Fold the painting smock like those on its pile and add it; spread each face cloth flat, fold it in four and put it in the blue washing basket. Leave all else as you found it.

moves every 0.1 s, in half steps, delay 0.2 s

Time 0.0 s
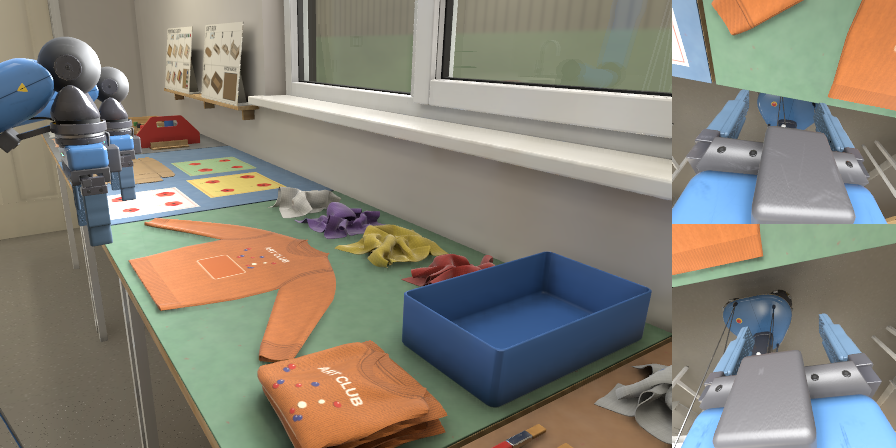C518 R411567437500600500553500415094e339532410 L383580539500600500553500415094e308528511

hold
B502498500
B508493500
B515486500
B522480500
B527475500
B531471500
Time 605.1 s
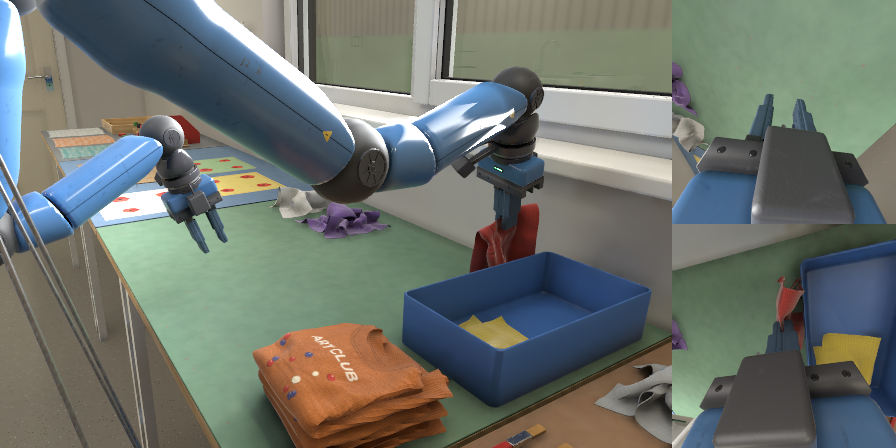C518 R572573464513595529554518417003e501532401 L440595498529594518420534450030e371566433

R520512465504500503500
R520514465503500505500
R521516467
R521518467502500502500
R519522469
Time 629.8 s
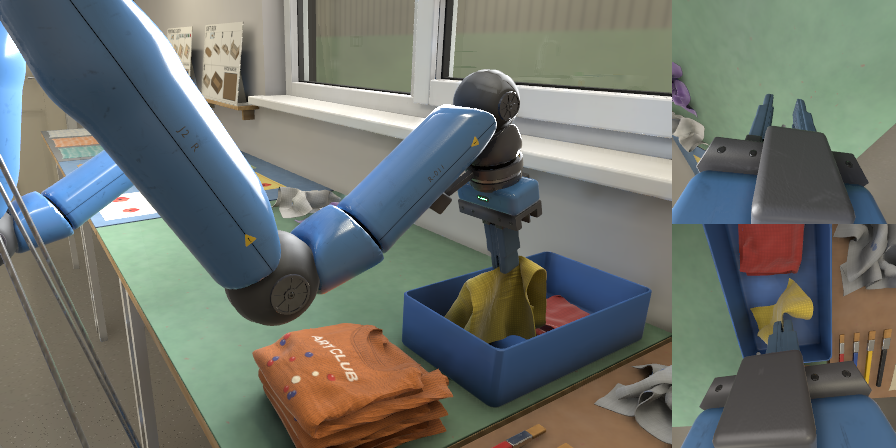C518 R557572420526595517554500416002e482558378 L440595498529594518420534450030e371566433

R497480506505502497500
R499490504
hold
hold
hold
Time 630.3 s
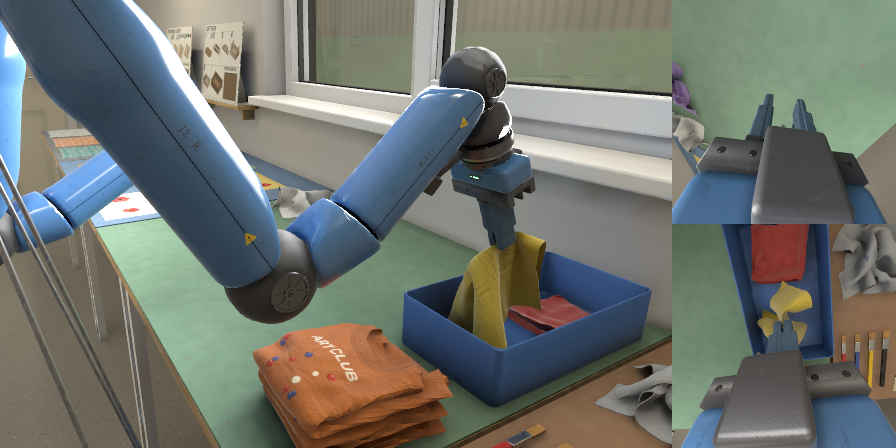C518 R556565422531593520553501415002e482558379 L440595498529594518420534450030e371566433

hold
hold
hold
hold
hold
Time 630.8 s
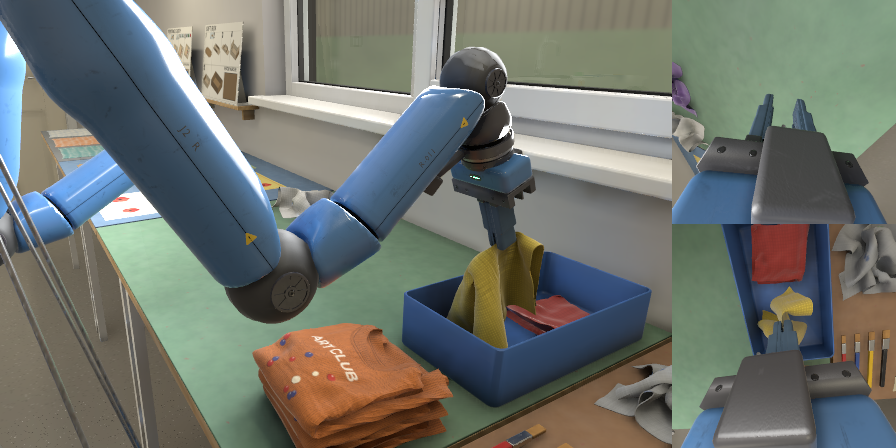C518 R556565422531593520553501415002e482558379 L440595498529594518420534450030e371566433

hold
hold
hold
hold
hold
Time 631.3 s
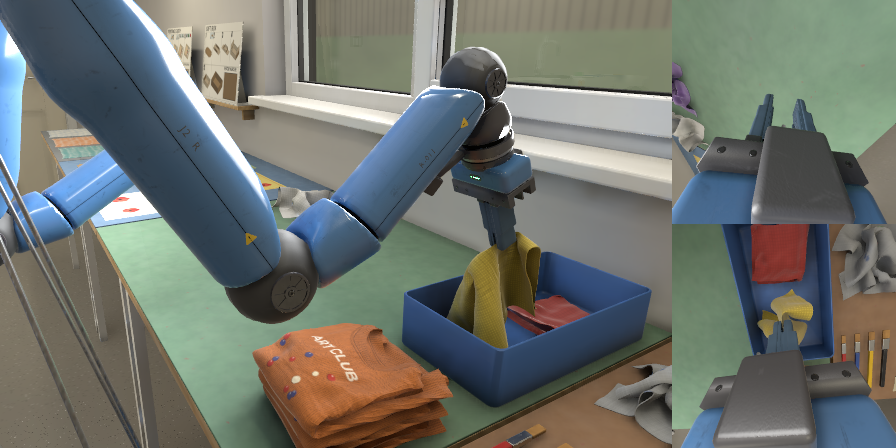C518 R556565422531593520553501415002e482558379 L440595498529594518420534450030e371566433

hold
hold
hold
hold
hold
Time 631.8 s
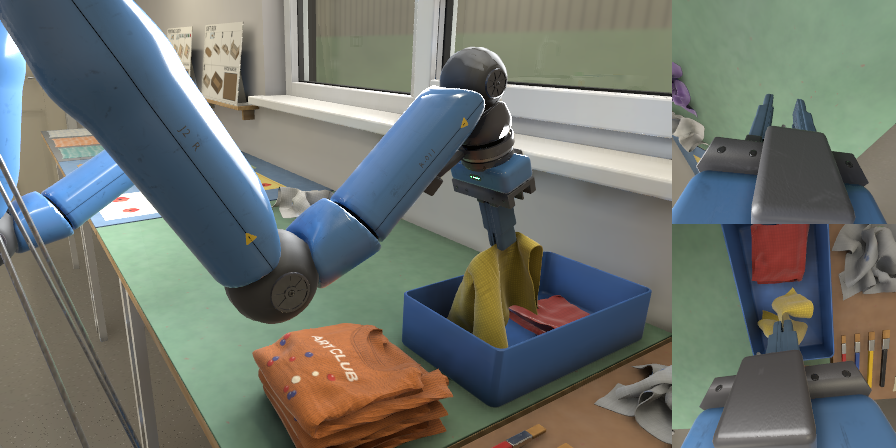C518 R556565422531593520553501415002e482558379 L440595498529594518420534450030e371566433

hold
R500490500501500496500
R500480502503500492500
R497468504505500491500
R497456504508500487500
R499446506508500485500
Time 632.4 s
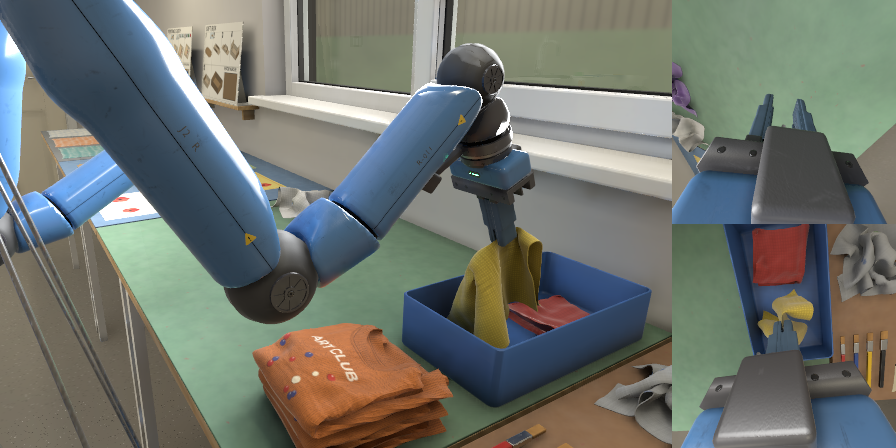C518 R556563422534592521553500415002e481558379 L440595498529594518420534450030e371566433

R499444506509500483500
R499446506509500483500
R497450508508502485500
R497454510508502487500
R496456512508500489500
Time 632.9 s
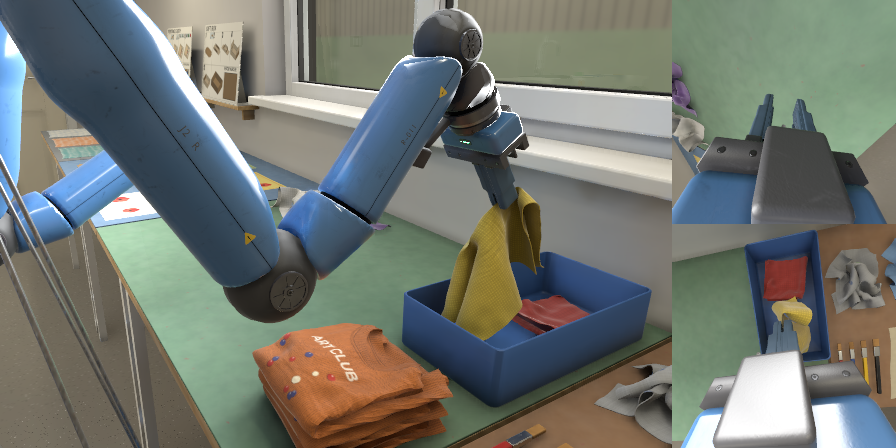C518 R556549424546584528553499415002e481558379 L440595498529594518420534450030e371566433

R496456514508500489500
R494458515508500489500
R491460519506500489500
R491462521506500489500
R488468523505500491500
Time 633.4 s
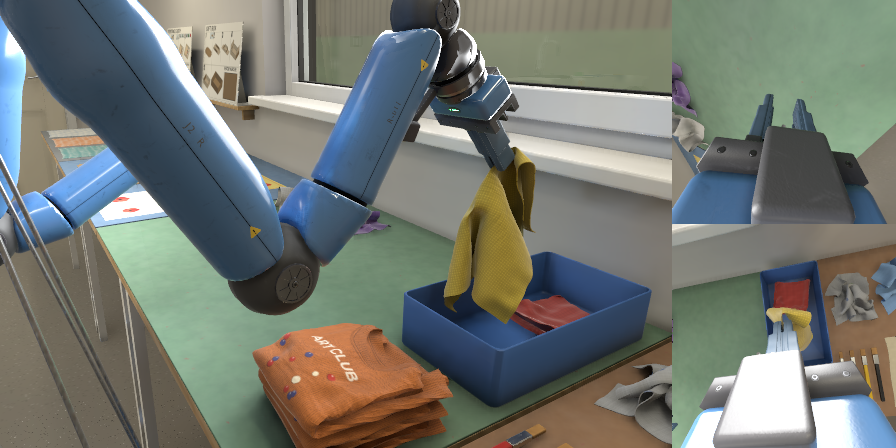C518 R555537427555576534552500415002e482557382 L440595498529594518420534450030e371566433

R486476522505500495500
R486480526503500496500
R483484530503500496500
R480486535503500496500
R478486539503500496500
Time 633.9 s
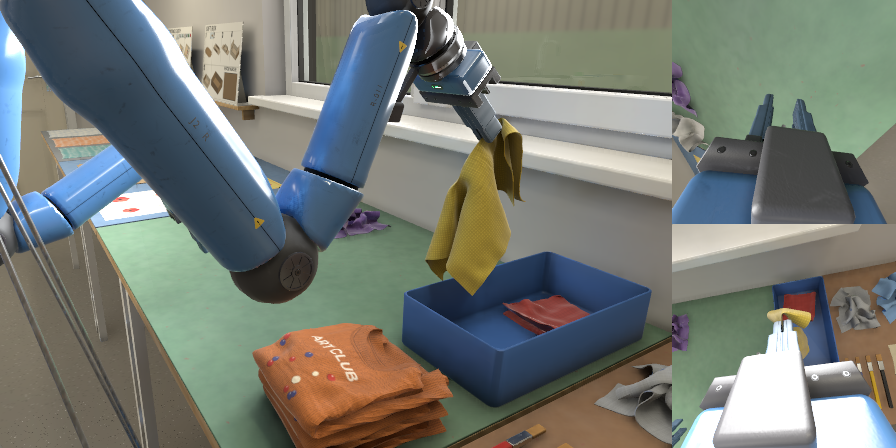C518 R551529433561570537552500415002e481555386 L440595498529594518420534450030e371566433

R476488541
R475490545502500498500
R473492546502500498500
R473492544500498498500
R473494542500498498500
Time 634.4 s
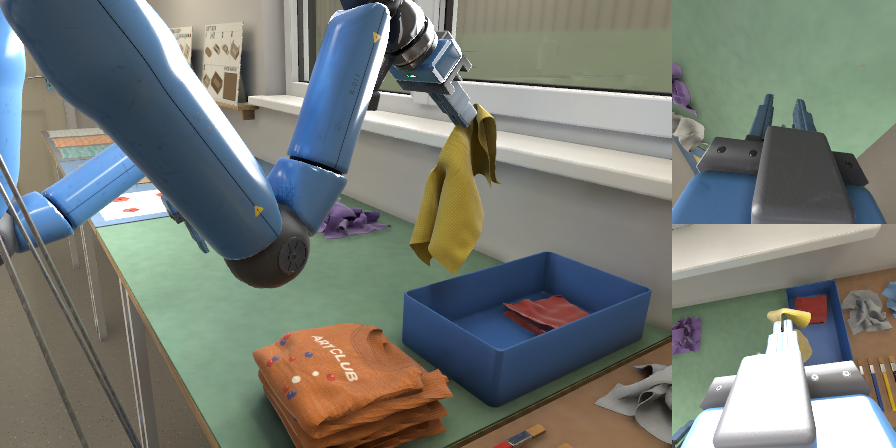C518 R545526444563568538552500415002e479554393 L440595498529594518420534450030e371566433

R473496542502500498500
R473498542
R473500542
R473500544
R473500546
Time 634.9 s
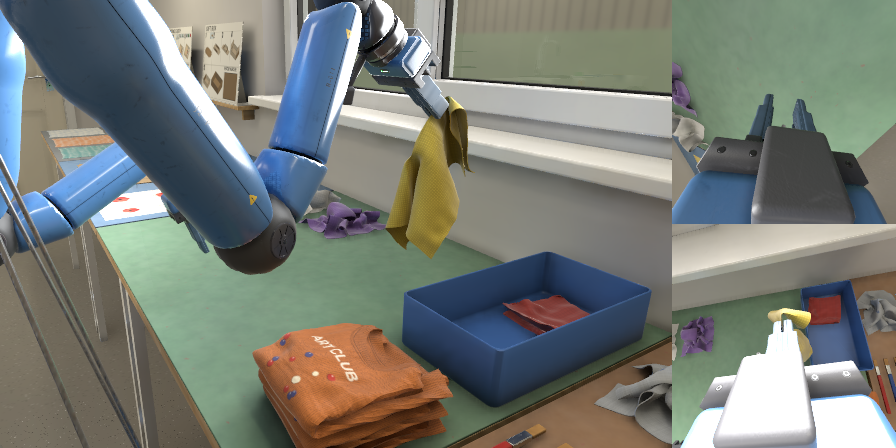C518 R538525457564567539552500415002e474553399 L440595498529594518420534450030e371566433

R471498546
R471498544
R476500539
R479500533
R484500524
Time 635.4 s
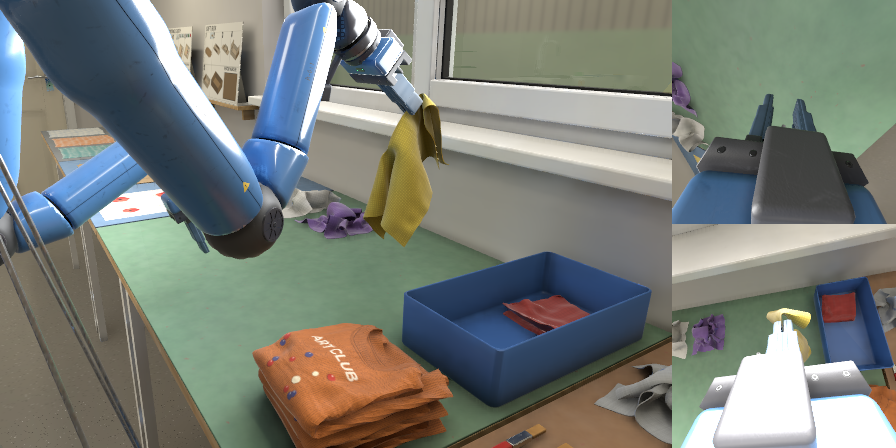C518 R530525469564567539552500415002e470550406 L440595498529594518420534450030e371566433

R492498515
R495498507
hold
hold
hold
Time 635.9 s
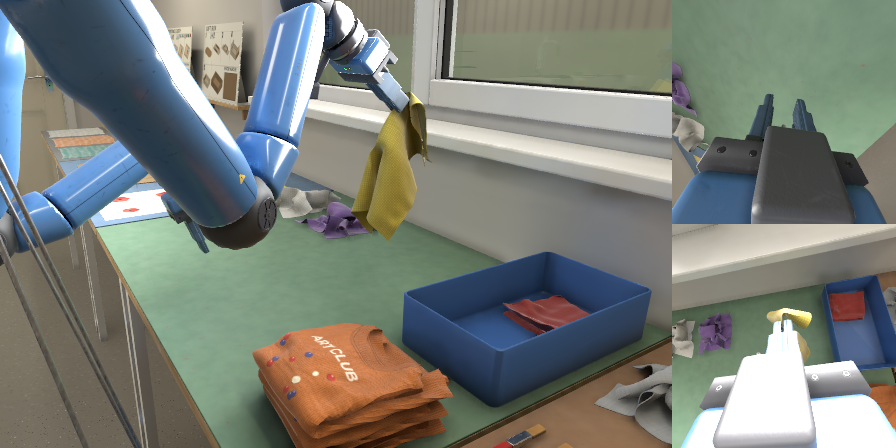C518 R526525475564567539552500415002e468549409 L440595498529594518420534450030e371566433

hold
hold
hold
hold
hold
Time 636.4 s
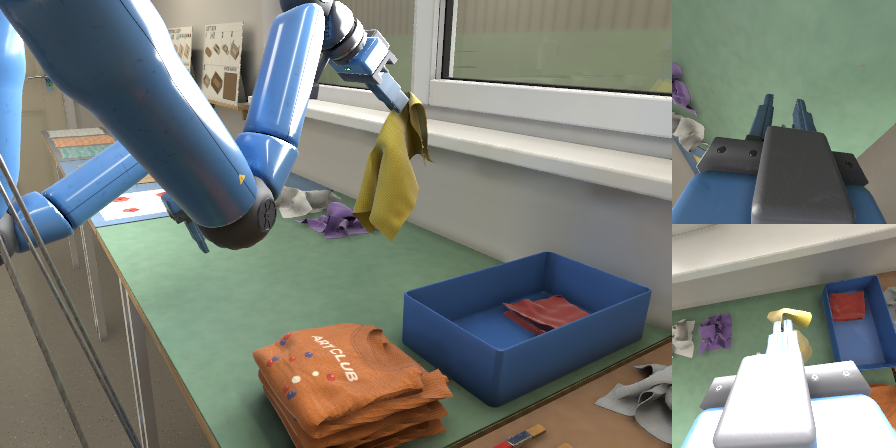C518 R526525475563567539553500415002e468549409 L440595498529594518420534450030e371566433

hold
hold
hold
hold
hold
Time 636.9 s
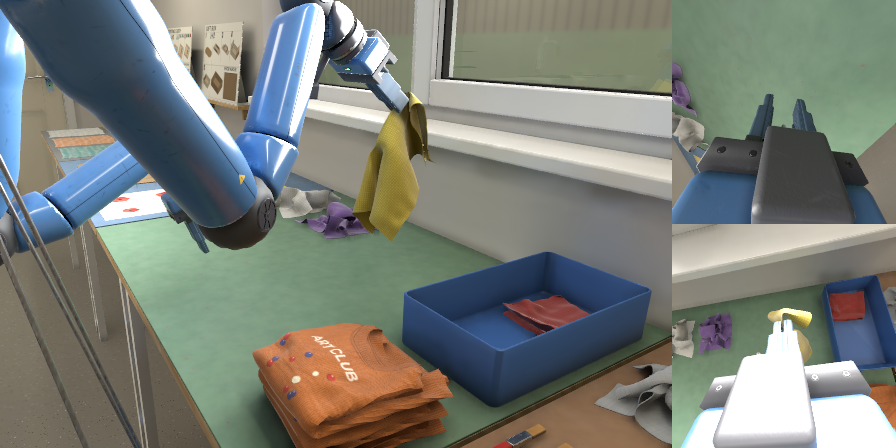C518 R526525475563567539553500415002e468549409 L440595498529594518420534450030e371566433

hold
hold
hold
hold
hold
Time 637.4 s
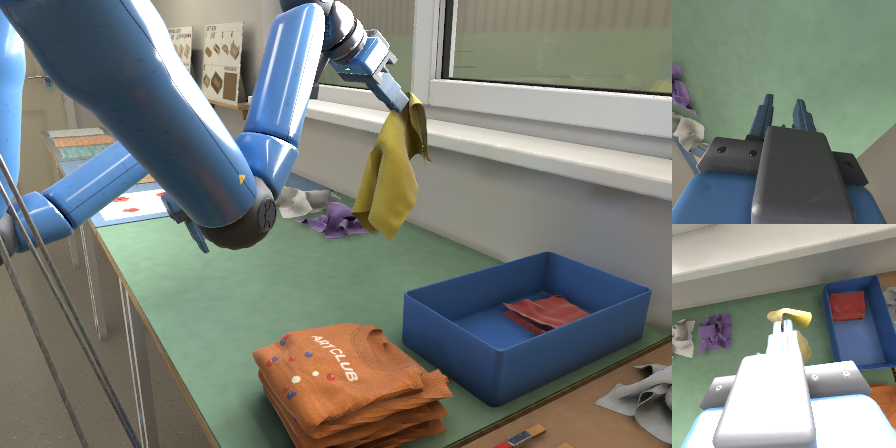C518 R526525475563567539553500415002e468549409 L440595498529594518420534450030e371566433

hold
L502496498498500498503
L506494499495498495500
L512488498491494493500
L517484496487492490500
L521480495484490487500
L525478494482488487500
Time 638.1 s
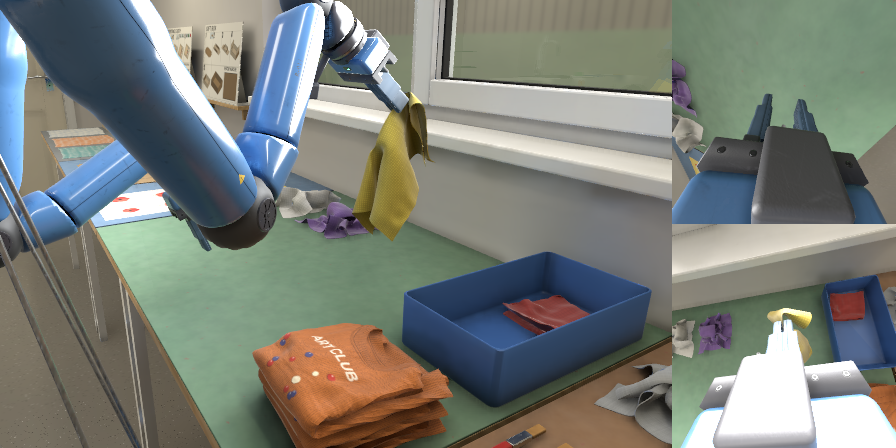C518 R526525475564567539553500415002e468549409 L442593498533593514423535446033e373567434

L525476494480488485500
L527476494478488483500
L528478492478488485500
L529478492480488485500
L530480490482490485500
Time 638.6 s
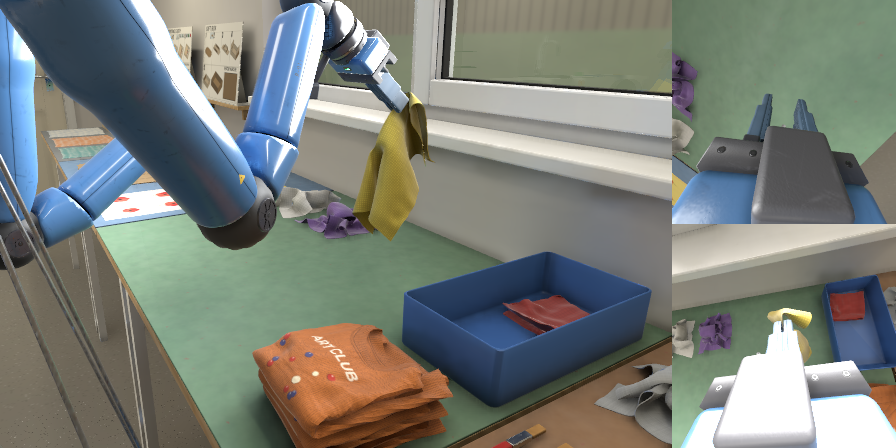C518 R526525475563567539553500415002e468549409 L449587496545589502435534431033e378568438

L530480490484490485500
L532480491482488487500
L534480489482488487500
L536480487482490485500
L538480488480490485500
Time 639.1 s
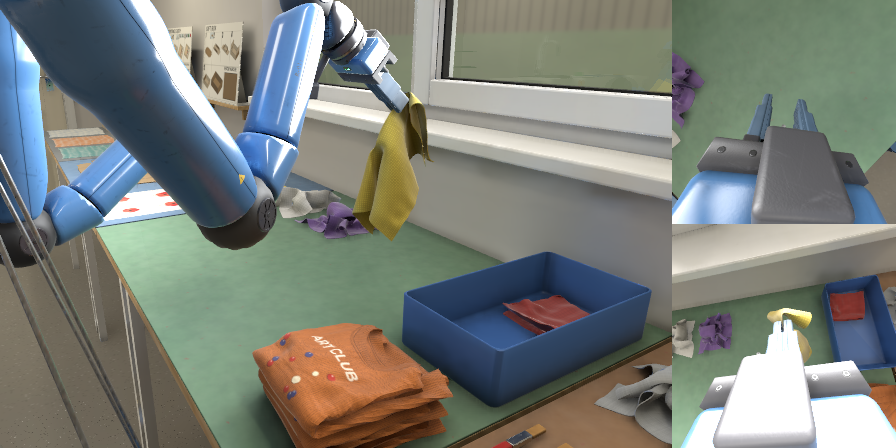C518 R526525475564567539553500415002e468549409 L458581494557582492448528419033e381569442

L538480488480488485500
L539482486482488485500
L539484486484490485500
L539484486484490485500
L541486486484490485500
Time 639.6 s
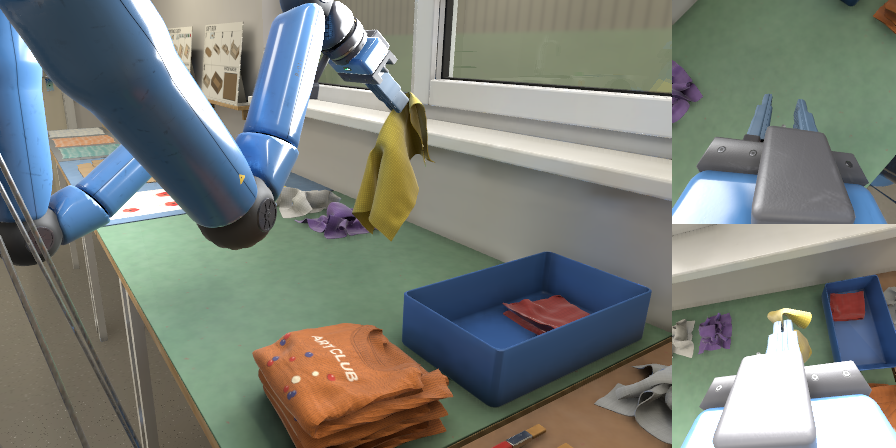C518 R526525475563567539553500415002e468549409 L469576490569571485460519410033e382569444

L543488486482490485500
L545488485482488487500
L547488483482488487500
L545488485484490485500
L539490486486492488500
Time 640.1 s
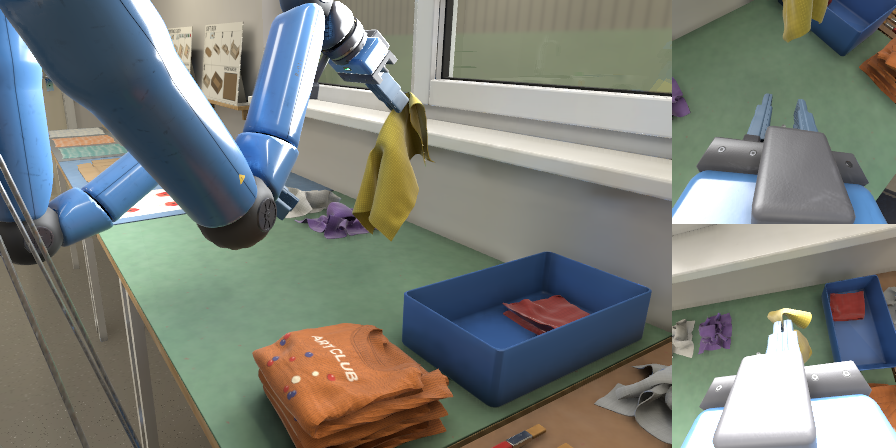C518 R526525475564567539553500415002e468549409 L481573486579559482472508404033e382569445

L530494488489494492500
L519496493493496495500
L509496497497498495500
hold
hold
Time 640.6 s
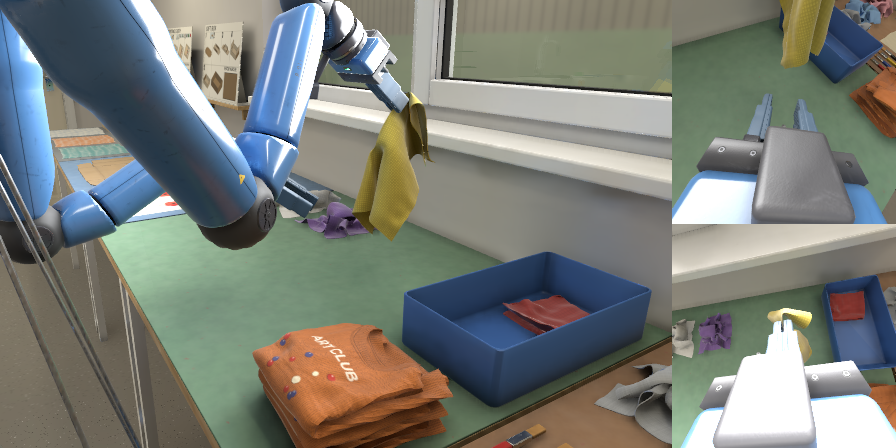C518 R526525475563567539553500415002e468549409 L489571483584550481478500402033e382569446

R500506500498500502500 L494500501504502503500
R500514502497500504500 L489502504505504505500
R500526502497500506500 L482502509509506507500
R497536504495500507500 L476502514513508510500
R495544505495500509500 L471502516516510513500
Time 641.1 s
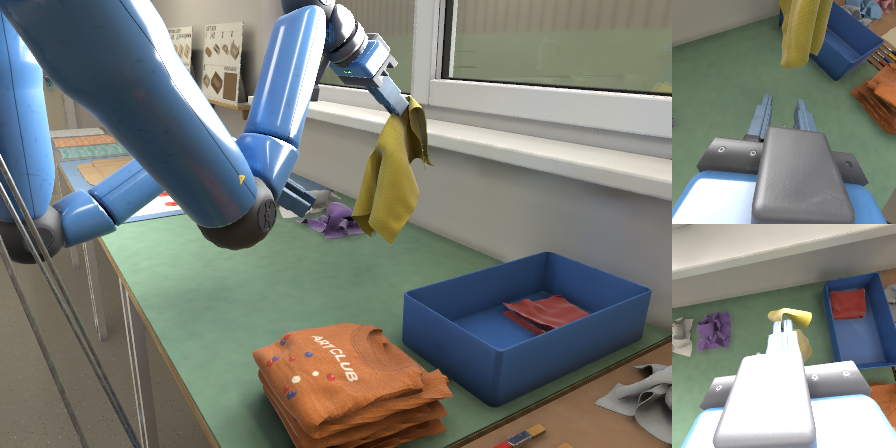C518 R526527476562568538553500415002e468549409 L488571484583552481476502403033e382569446

R495548507495500509500 L469504518518510515500
R495550505495500509500 L473504520518512515500
R495550505494500511500 L476504525518512515500
R495550507495500509500 L480506525518512517500
R495544507495500507500 L484506526518512517500
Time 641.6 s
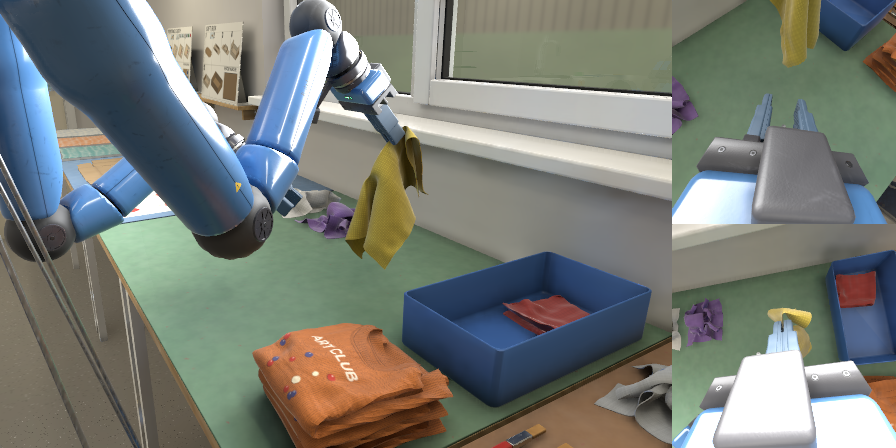C518 R525540477556575534553500415002e467551406 L480572489574565482466514407033e385569448

R493538507497500506500 L484508528518512517500
R489534506499500506500 L484510528520514517500
R483530504497500504500 L486510528522514517500
R480530501497500504500 L485510530522514517500
R478532499497500504500 L485512530522514517500
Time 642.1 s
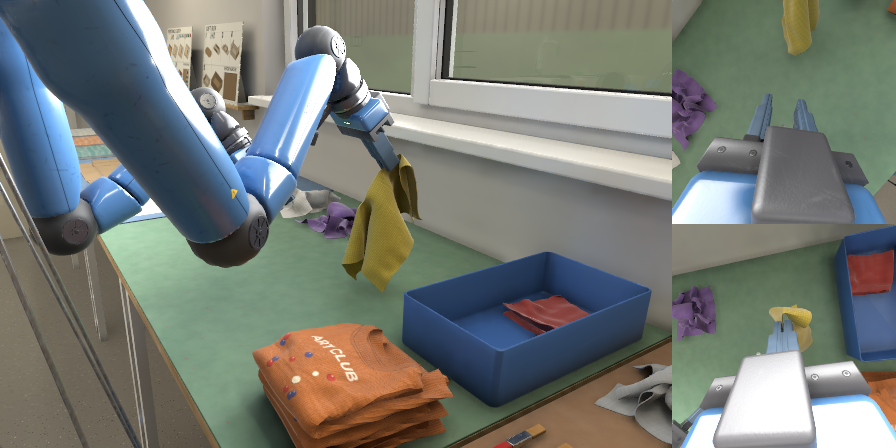C518 R523551479551580531553500415002e466553404 L475574497560579487452523416033e391569454

R476530498497500504500 L486514528520514517500
R475530494497500504500 L486512526518512515500
R475532492497500506500 L488512524518510515500
R471534490497500506500 L492512523518512515500
R468534485497500508500 L494512523518512515500
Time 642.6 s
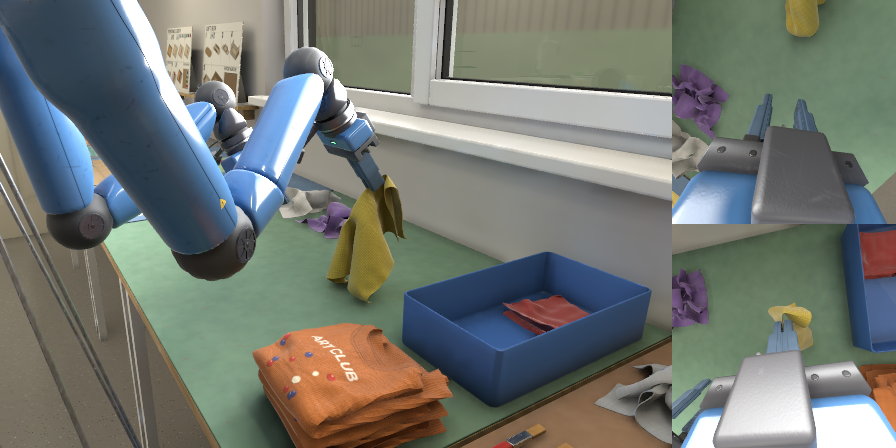C518 R517560478548583529553499415002e462556401 L471578505546589496437529428033e396568459

R466534485497500508500 L496512526518510515500
R464534482495500507500 L498512528518510515500
R464534482495500505500 L500514526516512515500
R464534482497500508500 L502514525516510513500
R464534482497500508500 L503512523515508510500
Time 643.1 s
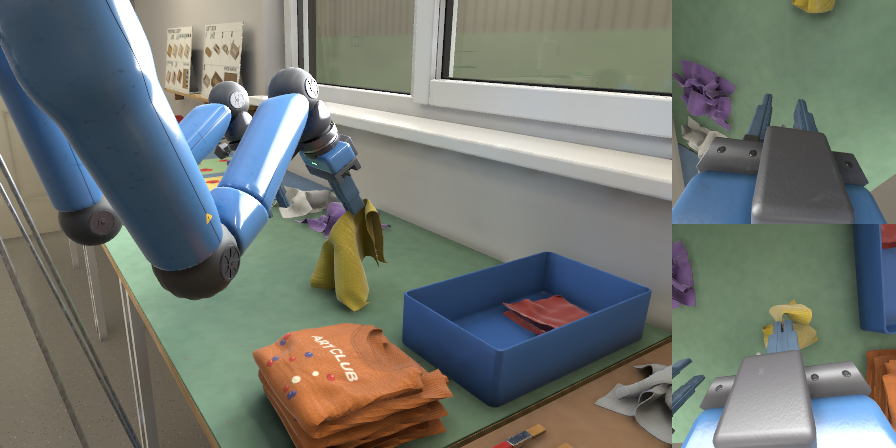C518 R507570474543587526553499415002e458559396 L470582512533594507426531440033e399567461

R465534480495500505500 L503508521511508510500
R467534481495500505500 L502506514509506507500
R466534483497500506500 L501504508
R466534483497500506500 L499502504502502502500
R466534483497500506500 L500500502502500500500
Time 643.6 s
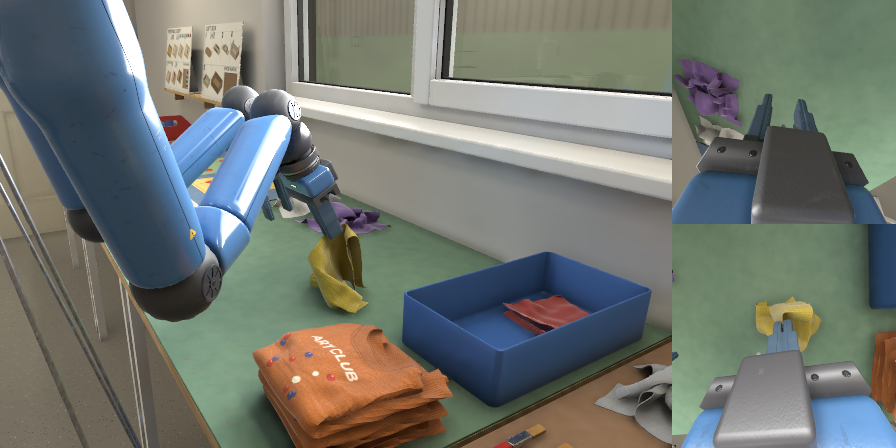C518 R498580469538590523553499415002e454563389 L471585517525596515419530450033e402567463

R466534483497500506500
R468534483497500506500 L500500498500500500500
R468534483497500506500
R468532483497500506500
R470528483497500506500
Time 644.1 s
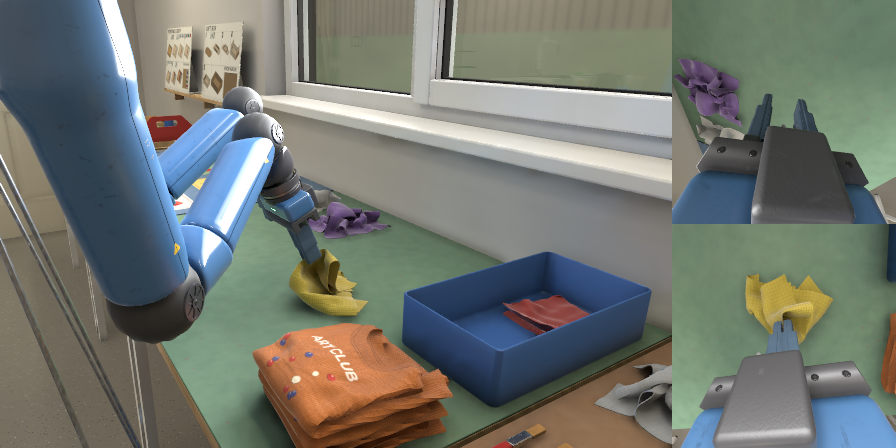C518 R489589465533592520553500415002e450565382 L471585517525596516419530450033e402567463

R472526484495500505500
R472526484495500507500
R470526481497500508500
R472524482497500506500
R474520484497500506500
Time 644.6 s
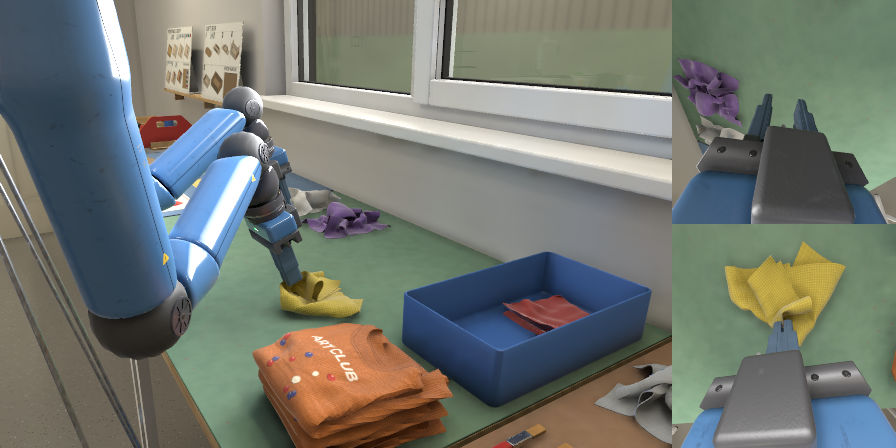C518 R480597460528595517553499415002e447567377 L471585517525596516419530450033e402567463

R480516487497500506500
R487512492497500504500
R492506497
hold
hold
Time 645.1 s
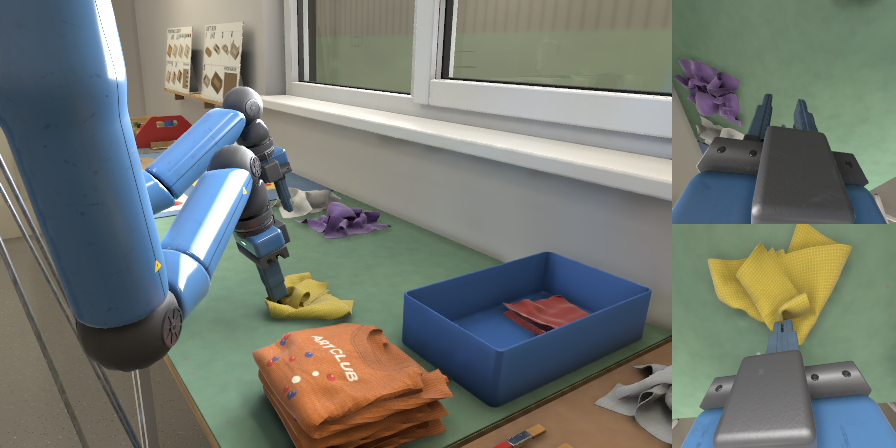C518 R475602456524596514553499415002e446568373 L471585517525596516419530450033e402567463

hold
R500498500500500500510
R500498500500502500519
R500498500
R498496500500500502530
R498494500
R498494500
R498492498500498498500
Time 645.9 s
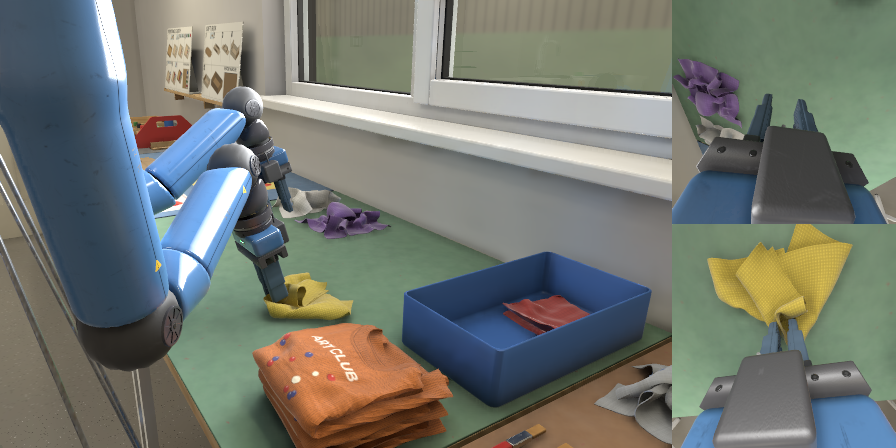C518 R475601456523596514552500415022e446568373 L471585517525596516419530450033e402567463

R500488498500496498500
R500484498498492498500
R501480496498488498500
R499476496499486496500
R501474496497484495500
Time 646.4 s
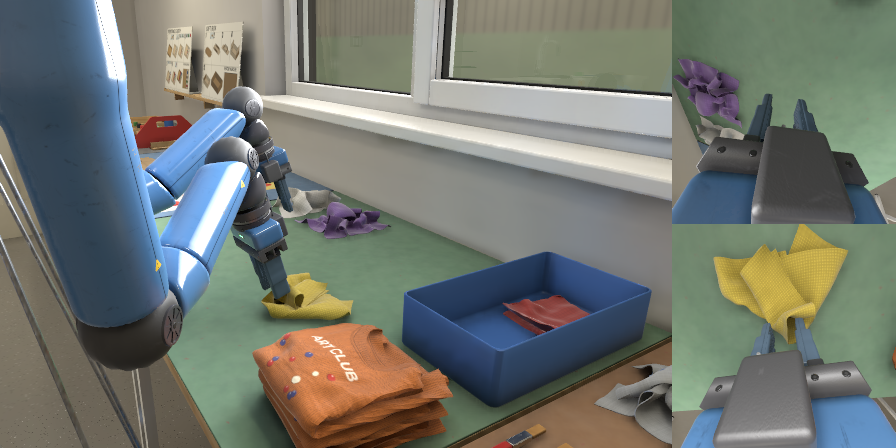C518 R474599456524596514555499417032e446568373 L471585517525596516419530450033e402567463

R501474494495480495500
R503476494495480495500
R503480494495480495500
R505482493495478495500
R510484489495476495500
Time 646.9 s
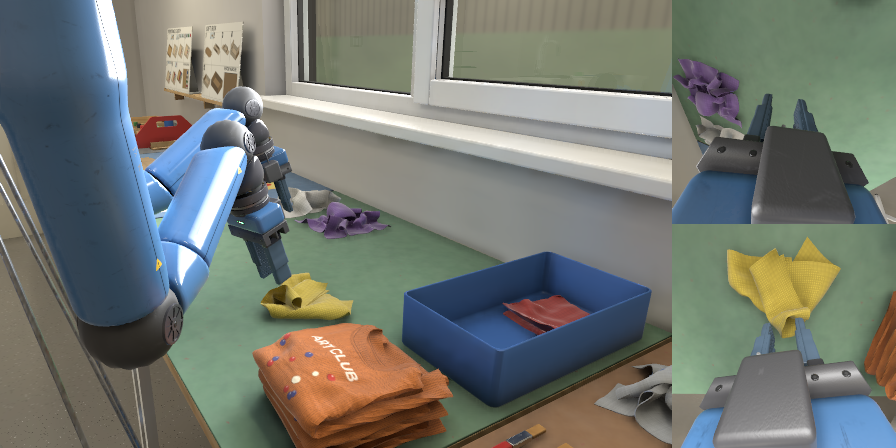C518 R475591454525596515570493429032e446568374 L471585517525596516419530450033e402567463

R514486488495476495500
R522486485493472493500
R529488482491470493500
R536488479491468493500
R540490478491466493500
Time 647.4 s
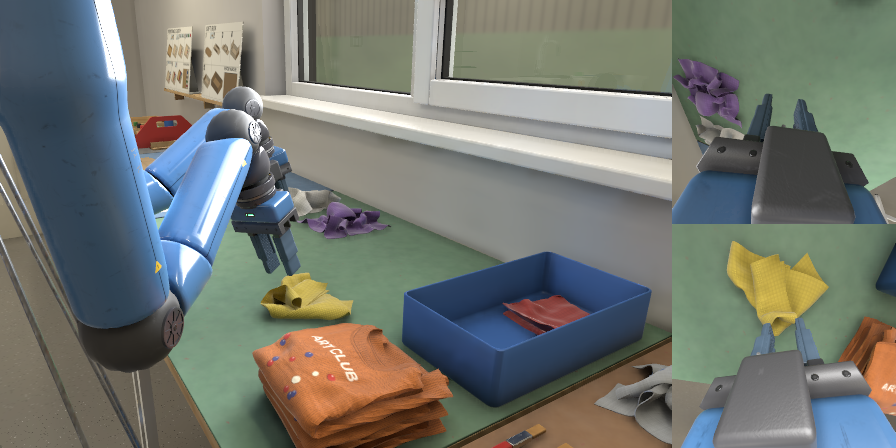C518 R479587451527595516585485449032e446568373 L471585517525596516419530450033e402567463

R543492480491466493500
R543492482489466492500
R539494486491466495500
R536496489491468495500
R533498493491470495500
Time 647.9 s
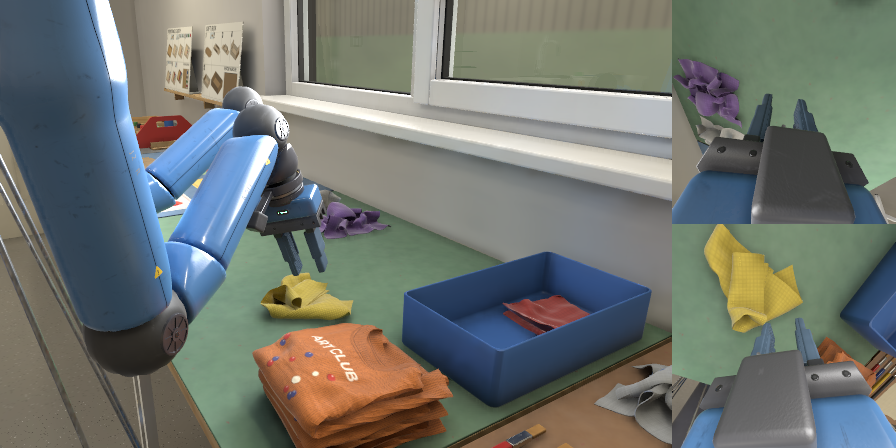C518 R490585446528595517595476480032e448568371 L471585517525596516419530450033e402567463

R531500497491470495500
R533500499491468495500
R536498501491468495500
R536498501490468497500
R534500501490468497500
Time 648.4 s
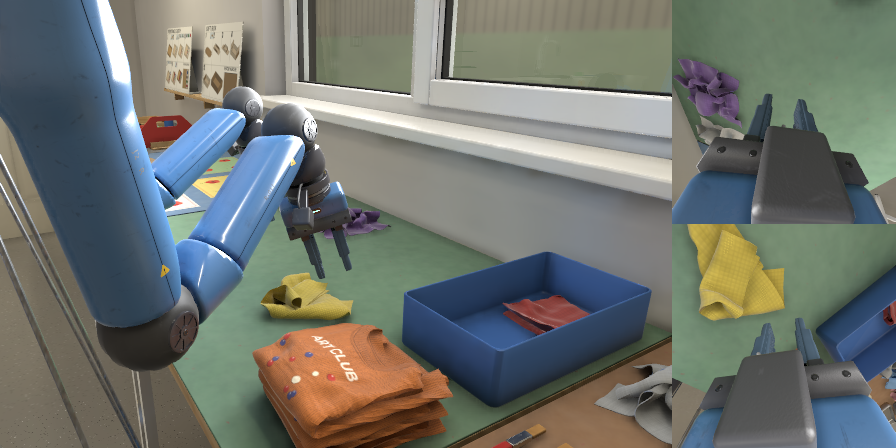C518 R500585445527595517595471512032e451567373 L471585517525596516419530450033e402567463

R534500503490470497500
R532500503490472497500
R526498504492476497500
R522498503494480497500
R516498502496486497500
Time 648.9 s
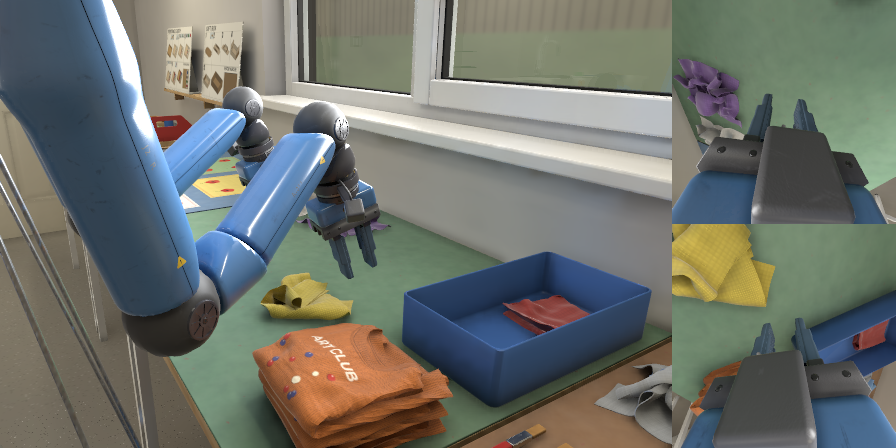C518 R509585445525596515586471541032e456566377 L471585517525596516419530450033e402567463

R510500502498492498500
R504500501498496500500
hold
hold
hold
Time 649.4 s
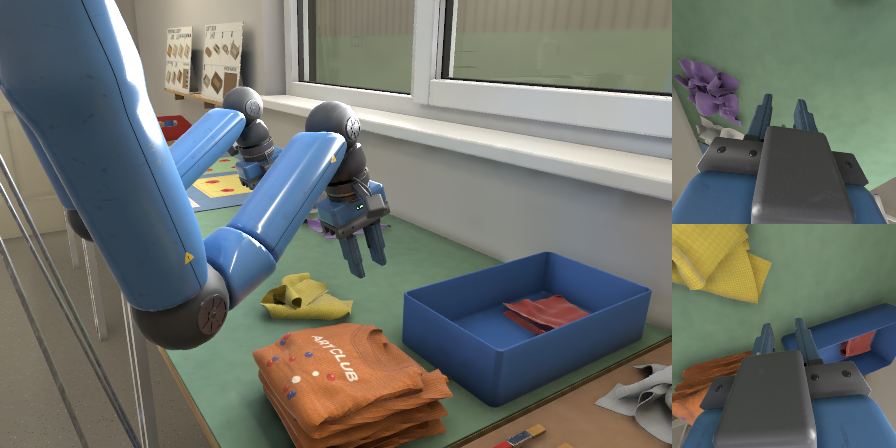C518 R512585446525596515581471550032e458565379 L471585517525596516419530450033e402567463

R497504504
R494510511498498502500
R491518521495496505500
R488522528495494507500
R487526532493494509500
R487530532492492511500
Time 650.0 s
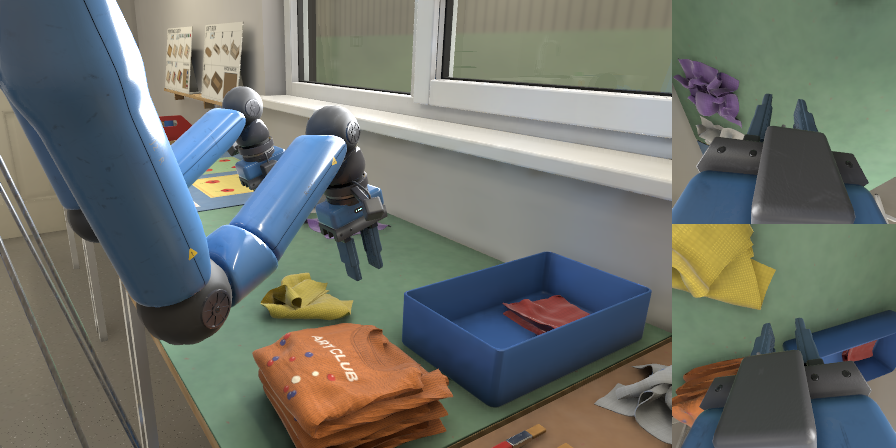C518 R511588449522597513581475553032e458565380 L471585517525596516419530450033e402567463

R487530532492492511500
R488528528493494509500
R488524523495494509500
R491524519494494511500
R491522517494494511500
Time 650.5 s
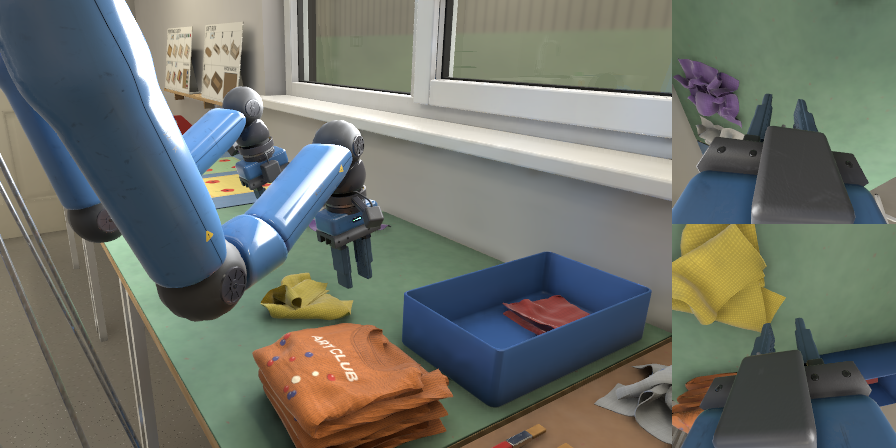C518 R507596458512599507579486559032e461562388 L471585517525596516419530450033e402567463

R494522515494496511500
R494522511495496509500
R495518509495496509500
R495518505495498507500
R497518504495500505500
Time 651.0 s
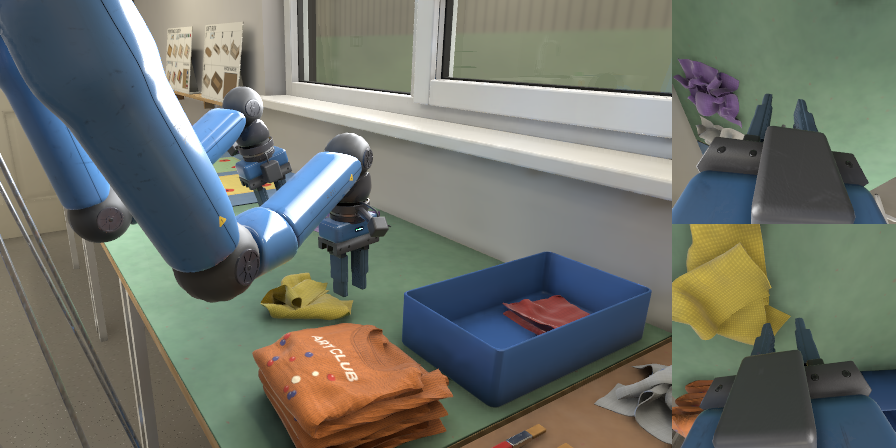C518 R505602462502600501577498564032e464559393 L471585517525596516419530450033e402567463

R500514502497500504500
R500510500497500504500
hold
hold
hold
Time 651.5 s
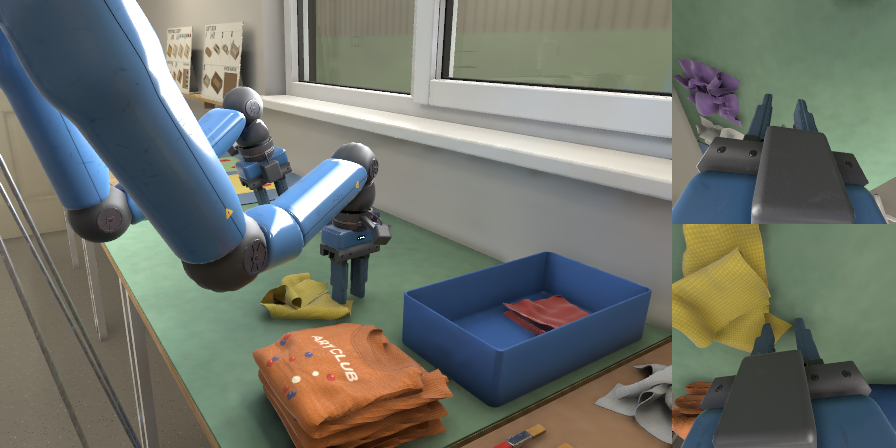C518 R505606463497600497577504564032e466557396 L471585517525596516419530450033e402567463

hold
R502502502
R502504502
R502504500
R502504500
hold
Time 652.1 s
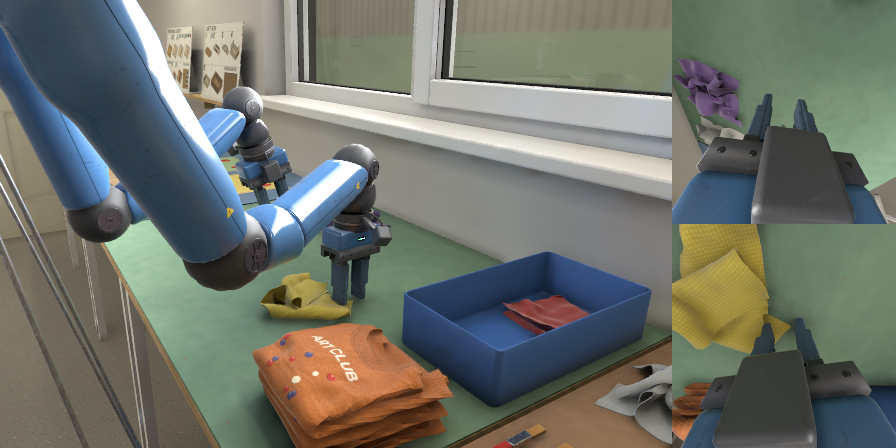C518 R505607463497600497577504564032e466557396 L471585517525596516419530450033e402567463

hold
R500500500
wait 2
R500502500
hold
R500502500
R500502500500500500493
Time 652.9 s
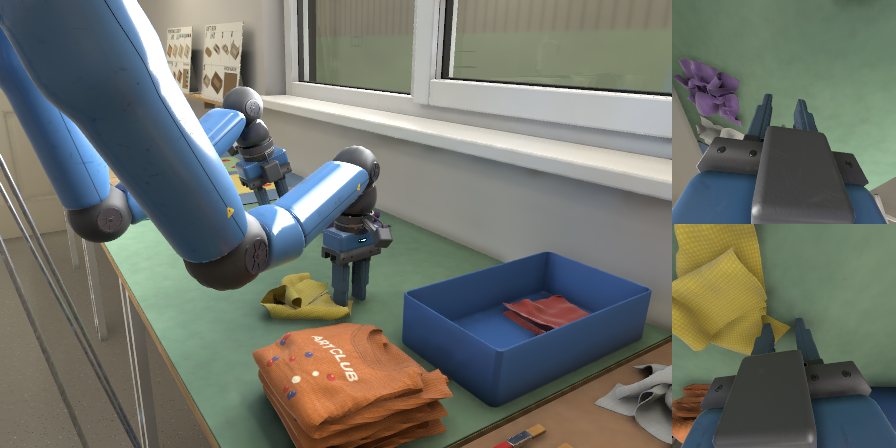C518 R506608463497600497577504564032e466557396 L471585517525596516419530450033e402567463

R500500500
hold
hold
hold
R500502500
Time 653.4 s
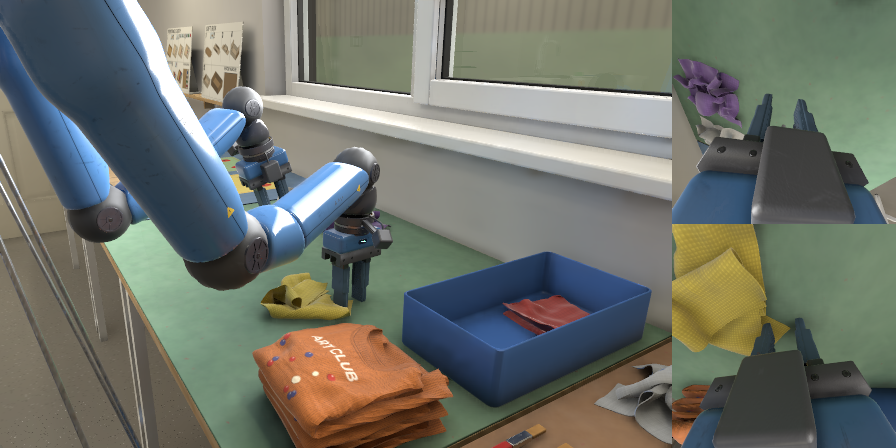C518 R506608463497600497577504564029e466557396 L471585517525596516419530450033e402567463

R500502500500500500493
R500502500
R500504500
hold
R500504500500500500494
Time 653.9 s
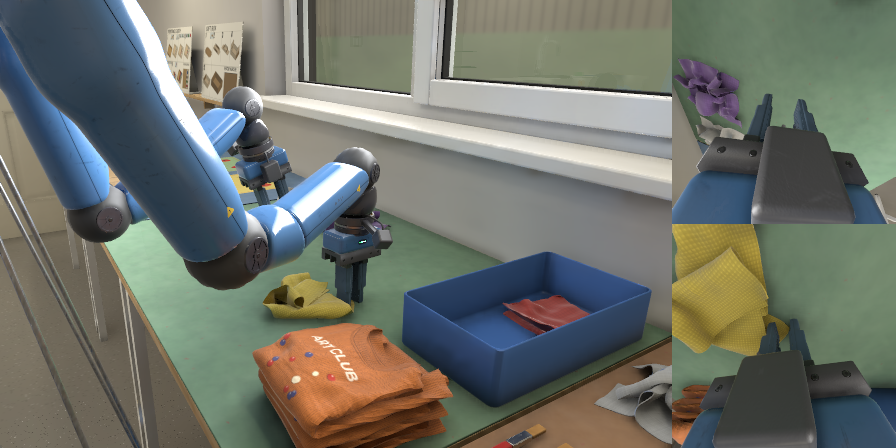C518 R506608463497600497577504564018e467557397 L471585517525596516419530450033e402567463

hold
hold
hold
R500504498500500500495
hold
hold
